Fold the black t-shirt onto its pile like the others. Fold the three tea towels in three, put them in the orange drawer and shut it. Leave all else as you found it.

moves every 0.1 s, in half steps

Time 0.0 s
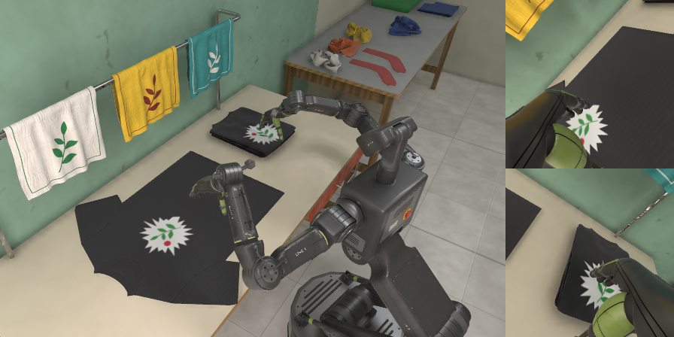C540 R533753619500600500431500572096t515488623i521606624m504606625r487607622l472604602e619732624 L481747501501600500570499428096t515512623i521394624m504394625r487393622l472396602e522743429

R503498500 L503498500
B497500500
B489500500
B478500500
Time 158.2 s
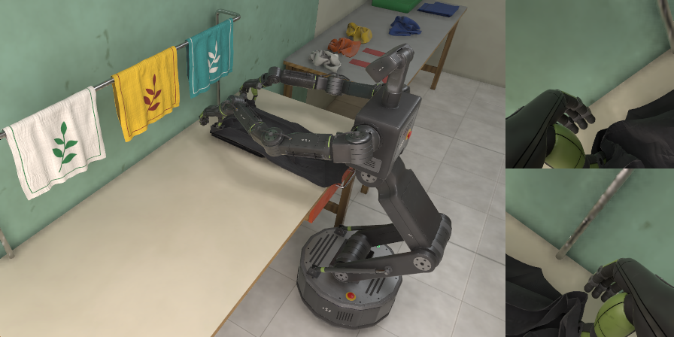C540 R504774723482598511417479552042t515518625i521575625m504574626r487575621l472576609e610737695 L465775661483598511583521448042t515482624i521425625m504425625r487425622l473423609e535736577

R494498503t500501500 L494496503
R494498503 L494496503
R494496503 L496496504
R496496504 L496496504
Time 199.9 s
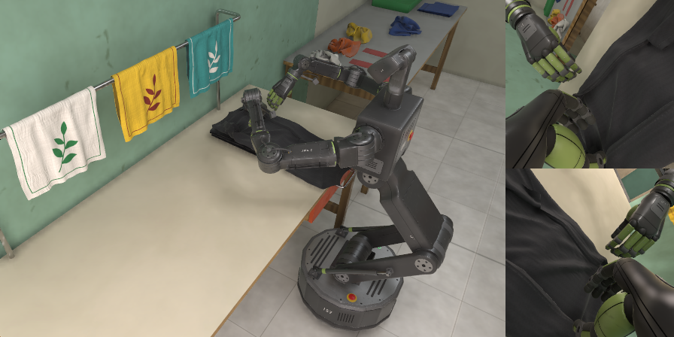C540 R541756680471594518447500416040t515519625i521574625m504574625r487575621l472577609e634734710 L514757642472594518447500415041t515481624i521426626m504426625r487425622l473423609e529732545

hold
hold
hold
R500496500
hold
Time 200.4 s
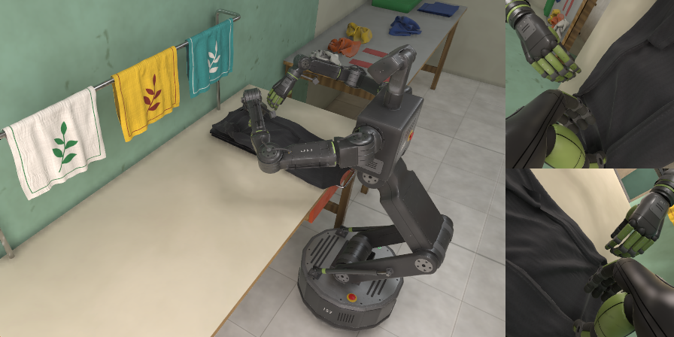C540 R541755680471594518447500416040t515519625i521574625m504574625r487575621l472577609e634734710 L514757642472594518447500415041t515481624i521426626m504426625r487425622l473423609e529732545

R501498499
hold
R500498494 L496498504500498503500t500502500i500498500m500498500r500498500l500498500
R496498487 L482498513500494503500
R493498477499500499500 L468500524501486501500
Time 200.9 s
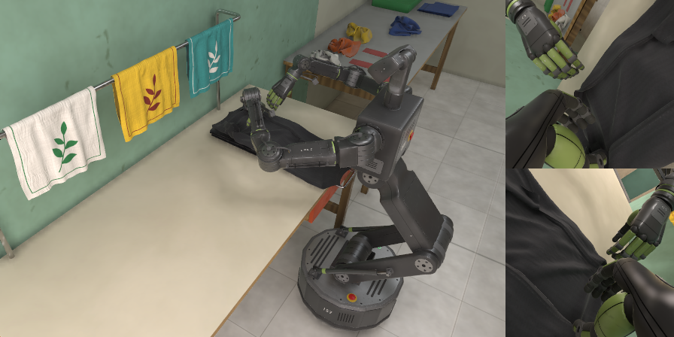C540 R541756678472594518447500415040t515519625i521574625m504574625r487575621l472577609e633734710 L511757644470594517450500414044t515483624i521424626m504424625r487423622l473421609e529731546

R486500467 L454502536503480503500
R482502460497500497500 L446502541503478506500
R481502458 L444504543503478506500
R479504454499500496500 L444506543503476506500
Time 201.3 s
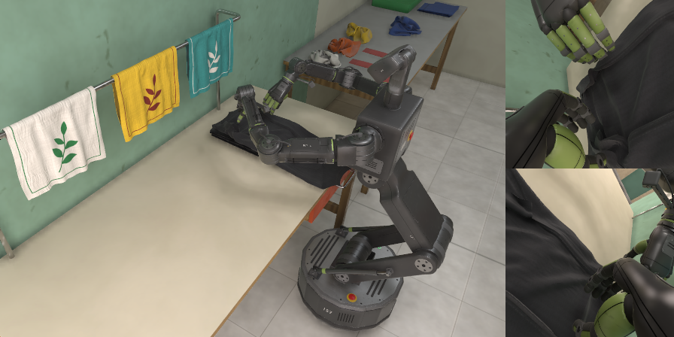C540 R536757670474595517447500415040t515519625i521574625m504574625r487575621l472577609e627734707 L499758653465593513465500406044t515483624i521424626m504424625r487423622l473421609e530730556

R475506449499500496500 L446512541503478506500
R474510445497500497500 L449516542503480506500
R473516441496500496500 L453520540501482504500
R472526439496500496500e459506467 L459526535501484504500
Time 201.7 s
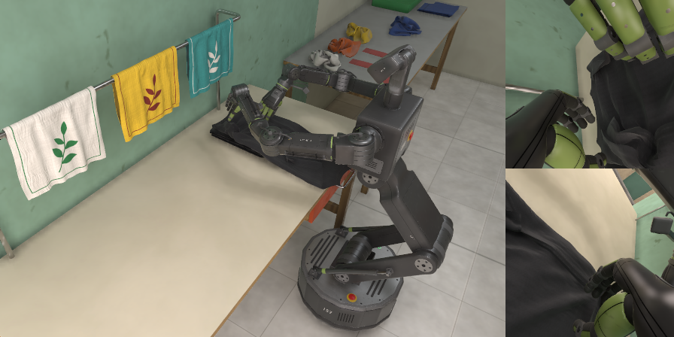C540 R530760657478596514447500415040t515519625i521574625m504574625r487575621l472577609e619734701 L488763662461592508479500402044t515483624i521424626m504424625r487423622l473421609e532730568

R471534445496500496500e462506467 L468536530501486504500
R477542451496500496500 L475542523501490504500
R478550455496500496500 L482546516501492504500
R482548462497500497500 L488542511
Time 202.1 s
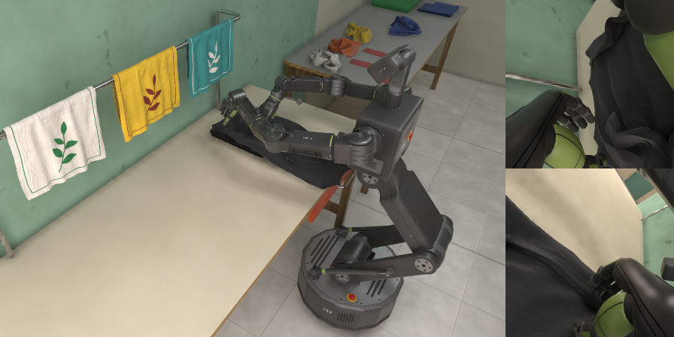C540 R524771647482598512447500415040t515519625i521574625m504574625r487575621l472577609e612737694 L482773667458591505487500401044t515483624i521424626m504424625r487423622l473421609e535732576

R487536471497500497500 L494534508500498500500
R494520481 L500518506
R499508493 L501506501
R501500499
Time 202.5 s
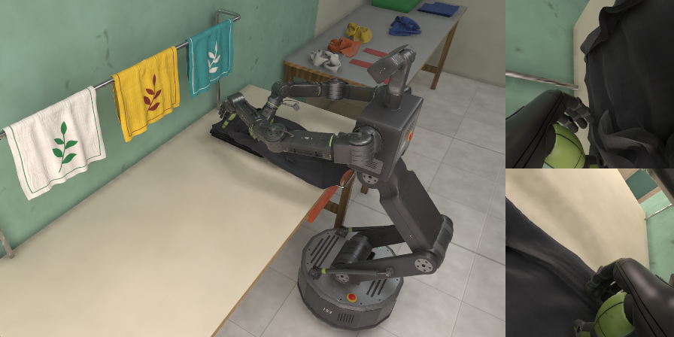C540 R523775644483598511447500415040t515519625i521574625m504574625r487575621l472577609e609740690 L481777668459591505487500401044t515483624i521424626m504424625r487423622l473421609e537734579

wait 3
L504498499
R503500500
R503504500 L504500499
R501508499
R501508499 L504500499
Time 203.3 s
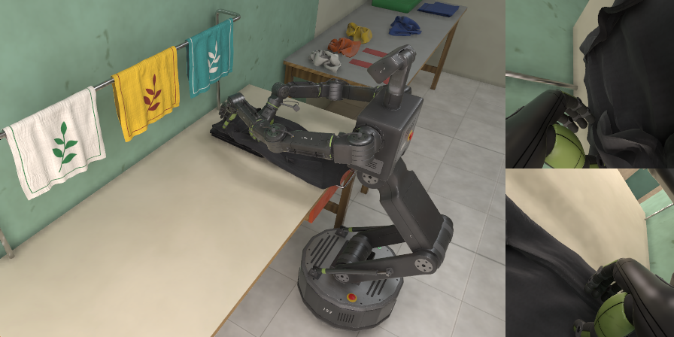C540 R523776644483598511447500416040t515519625i521574625m504574625r487575621l472577609e609741690 L481777668458591505487500401044t515483624i521424626m504424625r487423622l473421609e537734579

R501506499 L506500497
R503504500
R504502499
hold
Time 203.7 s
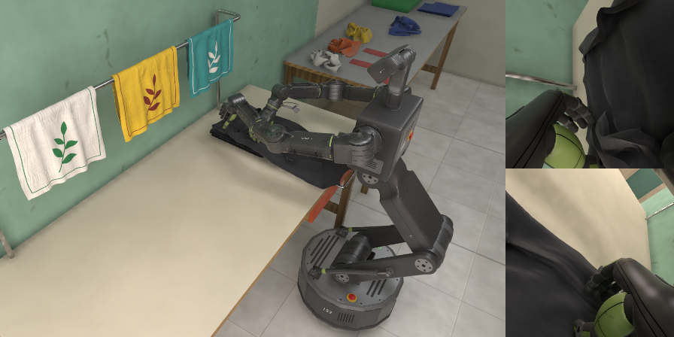C540 R523778644483598511447500415040t515519625i521574625m504574625r487575621l472577609e610742690 L481777668458591505487500401044t515483624i521424626m504424625r487423622l473421609e537734579

R501500499 L503498500
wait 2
R503498500
L503498497
hold
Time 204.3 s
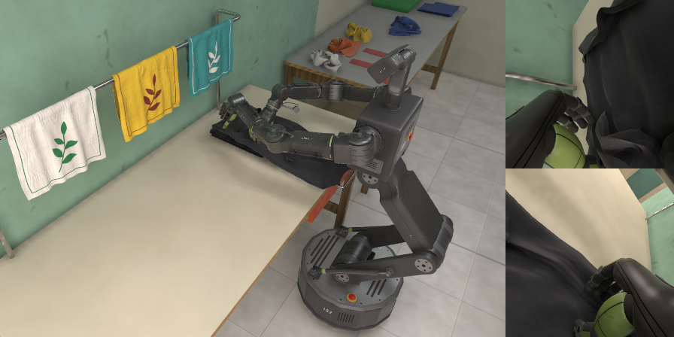C540 R523778644483598511447500415040t515519625i521574625m504574625r487575621l472577609e610742690 L481778668458591505487500401044t515483624i521424626m504424625r487423622l473421609e537734579

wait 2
Ri501501501 Lt500494500i500506500m500505500r500505500l500504500
R503498500
Li500506500m500505500r500505500l500504500
Lt500495500i500506500m500505500r500506500l500505500
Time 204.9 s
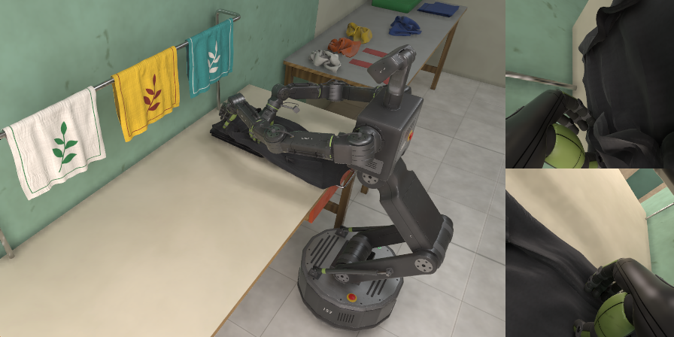C540 R523778644483598511446500416041t515519625i521575626m504574625r487575621l472577609e610742690 L481778668459591505487500401034t515478625i521429626m504429625r487428622l473425609e537734579

Lt500496500i500506500m500505500
Lt500496500i500506500m500505500r500506500l500505500
Ri500500499 Lt500495500i500506500m500505500r500506500l500505500
Lt500495500i500506500m500505500r500506500l500505500
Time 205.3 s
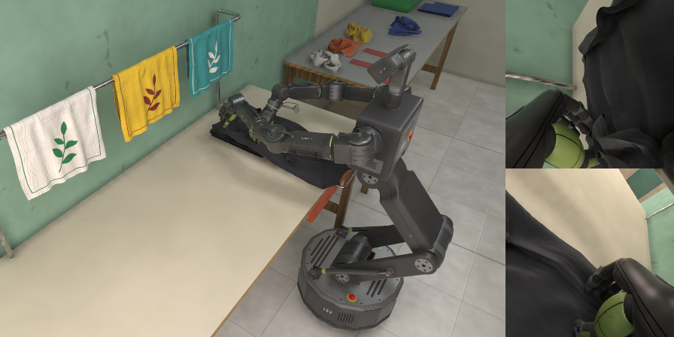C540 R523778644483598511446500416041t515519625i521575626m504574625r487575621l472577609e610742690 L481778668459591505487500401023t515473625i521436626m504435625r487435622l473431609e537734579

Lt500495500i500506500m500505500r500506500l500505500
Lt500495500i500507500m500505500r500506500l500505500
Ri500499500 Lt500495500i500507500m500505500r500506500l500505500
Lt500494500i500507499m500505500r500506500l500505500
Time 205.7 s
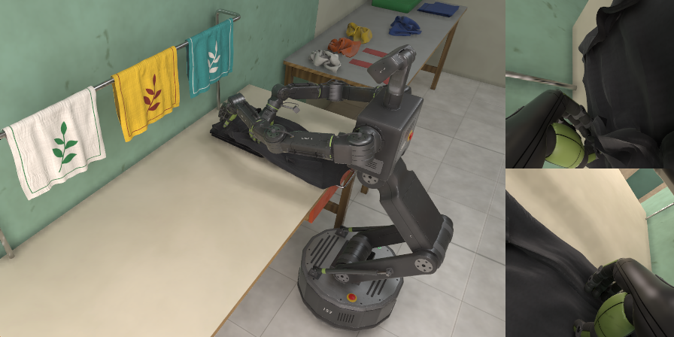C540 R523778644483598511447500416041t515519625i521575625m504574625r487575621l472577609e610742690 L481778668458591505487500401011t515468625i521444626m504441625r487443622l473437609e537734579

Ri499499500 Lt500494500i500508499m500505500r500506500l500505500
Lt500493500i500507499m500505500r500506500l500505500
Lt500492499i500507498m500506500r500506500l500505500
Lt500496499m500506500r500505499l500505500
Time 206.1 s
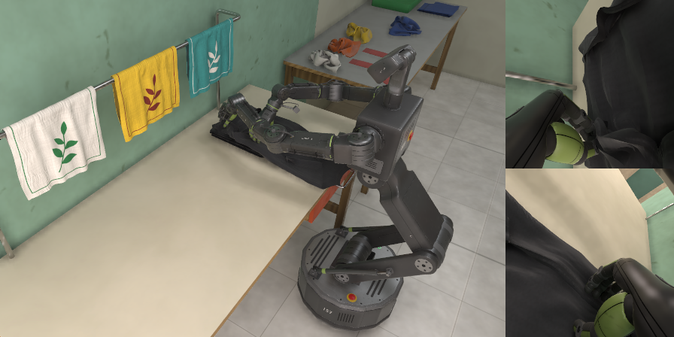C540 R523778644483598511447500415040t515519625i520574625m504574625r487575621l472577609e610742690 L481778668458591505487500401004t515466626i522447626m504446626r487450622l472443609e537734579

Li499504499m500506499l500505500
Ri500500501 Lt500492498m500502499l500506500
Ri501500501 Lt502477493i498511496m500504497
Lt504464485i498518492m501507495
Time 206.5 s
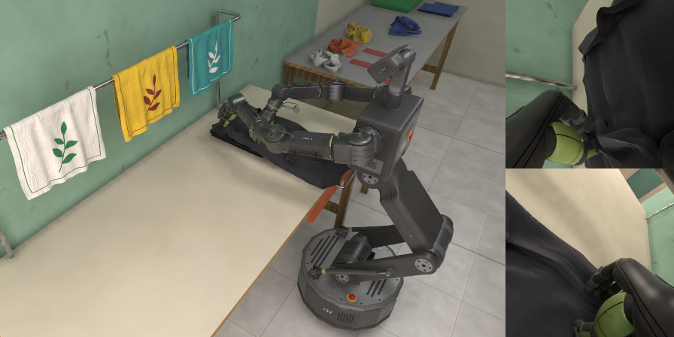C540 R523778644483598511447500415040t515519625i521574626m504574625r487575621l472577609e610742690 L481778668458591505487500401002t515465626i521447626m504448626r487453621l472450610e537734579

Lt506457477i498524488m501511493
Lm501511494
Lt506461479
Ri500500499 Lt506462479
hold
